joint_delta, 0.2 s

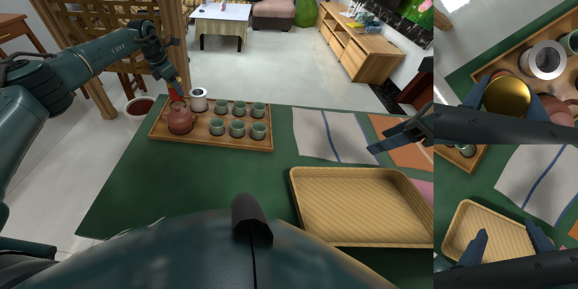R joints 73 80 -60 120 -84 83 -6, 409 -315 169, 24 24 -94, 70 -71 0, 65. L joints 84 29 -81 47 -89 75 -29, 665 244 87, 21 -22 -95, -71 -70 1, 55. Torso joints 286. Base. Head 8 50. Camera 106 11 459, 64 9 -76, 14 -99 0

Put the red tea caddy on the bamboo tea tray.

L486498499495497485495497 B500500500 E500499
